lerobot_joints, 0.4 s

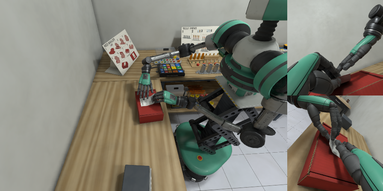R joints 51 37 -48 76 94 -66 -61, 542 -126 65, 3 14 -99, 18 97 15, 29, tips 56 104 74, 27 143 97, 4 153 102, -18 145 97, -40 121 88. L joints 5 16 -44 106 -79 -31 102, 495 -36 101, 77 -37 -52, -58 -5 -82, 0, tips 16 -41 124, 21 -52 125, 4 -52 125, -12 -53 121, -28 -50 109. Torso joints 282. Base. Camera 611 577 713, -5 -72 -69, -100 7 -1
{"right_j1.pos": 51.4, "right_j2.pos": 37.2, "right_j3.pos": -48.5, "right_j4.pos": 76.5, "right_j5.pos": 93.7, "right_j6.pos": -66.4, "right_j7.pos": -61.3, "right_grip.pos": 31, "right_thumb_x.pos": 55.7, "right_thumb_y.pos": 103.6, "right_thumb_z.pos": 74.4, "right_index_x.pos": 27.1, "right_index_y.pos": 142.9, "right_index_z.pos": 97.2, "right_middle_x.pos": 4.3, "right_middle_y.pos": 153.3, "right_middle_z.pos": 101.6, "right_ring_x.pos": -18.0, "right_ring_y.pos": 144.9, "right_ring_z.pos": 96.8, "right_little_x.pos": -39.7, "right_little_y.pos": 120.7, "right_little_z.pos": 88.1, "left_j1.pos": 5.5, "left_j2.pos": 15.7, "left_j3.pos": -44.5, "left_j4.pos": 105.6, "left_j5.pos": -78.9, "left_j6.pos": -30.7, "left_j7.pos": 102.4, "left_grip.pos": 0, "left_thumb_x.pos": 15.7, "left_thumb_y.pos": -40.6, "left_thumb_z.pos": 123.8, "left_index_x.pos": 21.3, "left_index_y.pos": -51.7, "left_index_z.pos": 124.9, "left_middle_x.pos": 4.4, "left_middle_y.pos": -52.0, "left_middle_z.pos": 125.0, "left_ring_x.pos": -11.9, "left_ring_y.pos": -52.8, "left_ring_z.pos": 120.9, "left_little_x.pos": -27.6, "left_little_y.pos": -49.7, "left_little_z.pos": 108.8, "t1.pos": 282.2, "forward.pos": 0.0, "left.pos": 0.0, "turn_left.pos": 0.0}

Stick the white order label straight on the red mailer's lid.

{"right_j1.pos": 50.0, "right_j2.pos": 35.9, "right_j3.pos": -48.6, "right_j4.pos": 73.7, "right_j5.pos": 93.4, "right_j6.pos": -65.2, "right_j7.pos": -64.2, "right_grip.pos": 31, "right_thumb_x.pos": 56.6, "right_thumb_y.pos": 103.3, "right_thumb_z.pos": 74.4, "right_index_x.pos": 26.4, "right_index_y.pos": 143.0, "right_index_z.pos": 97.4, "right_middle_x.pos": 4.8, "right_middle_y.pos": 153.4, "right_middle_z.pos": 102.0, "right_ring_x.pos": -18.4, "right_ring_y.pos": 145.3, "right_ring_z.pos": 96.5, "right_little_x.pos": -40.3, "right_little_y.pos": 123.0, "right_little_z.pos": 84.8, "left_j1.pos": 5.5, "left_j2.pos": 15.7, "left_j3.pos": -44.5, "left_j4.pos": 105.6, "left_j5.pos": -78.9, "left_j6.pos": -30.7, "left_j7.pos": 102.4, "left_grip.pos": 0, "left_thumb_x.pos": 16.8, "left_thumb_y.pos": -48.1, "left_thumb_z.pos": 121.2, "left_index_x.pos": 20.6, "left_index_y.pos": -45.6, "left_index_z.pos": 122.5, "left_middle_x.pos": 4.7, "left_middle_y.pos": -47.5, "left_middle_z.pos": 122.8, "left_ring_x.pos": -12.0, "left_ring_y.pos": -52.9, "left_ring_z.pos": 121.0, "left_little_x.pos": -27.5, "left_little_y.pos": -49.6, "left_little_z.pos": 108.8, "t1.pos": 282.2, "forward.pos": -0.2, "left.pos": 0.0, "turn_left.pos": 0.0}
